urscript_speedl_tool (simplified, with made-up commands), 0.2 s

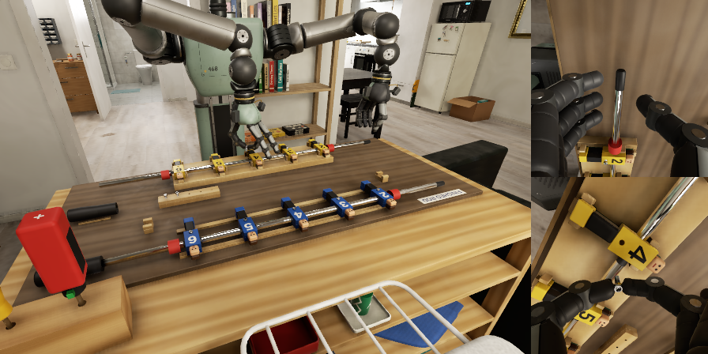R -63 338 820, 1 100 -1, 86 -1 -50, 5, tips 0 -13 129, 23 93 136, 0 9 131, -23 91 138. L 372 315 975, -7 100 -2, 33 0 -95, 34, tips 0 27 145, 23 -25 146, 0 -25 147, -23 -25 146. Base. Camera 424, -1 47 88, 100 2 0

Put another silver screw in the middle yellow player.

right: speedl(in_tool([0.114, 0.020, 0.027, 0.00, 0.00, 0.00]), a=5)
right: rq_move(255)
right: set_thumb([0.000, 0.000, 0.000])
right: set_index([0.000, 0.000, 0.000])
right: set_middle([0.000, 0.000, 0.000])
right: set_ring([0.000, 0.000, 0.000])
left: speedl(in_tool([0.002, 0.000, 0.001, 0.00, 0.00, 0.00]), a=5)
left: rq_move(186)
left: set_thumb([0.000, 0.000, 0.000])
left: set_index([0.000, 0.000, 0.000])
left: set_middle([0.000, 0.000, 0.000])
left: set_ring([0.000, 0.000, 0.000])
set_base([0.000, 0.000, 0.00])
